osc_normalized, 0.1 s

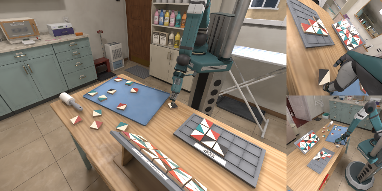R 344 362 54, 10 -6 -99, 51 86 0, 41, tips 15 9 125, 15 85 126, 6 44 74. Base. Camera 615 986 554, -12 -81 -58, -99 15 -1

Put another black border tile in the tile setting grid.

[-0.001, 0.002, 0.005, -0.036, -0.052, 0.076, 0.15, 0.000, 0.000, 0.000, 0.000, 0.000, 0.000, 0.000, 0.000, 0.000, 0.000, 0.000, 0.000]
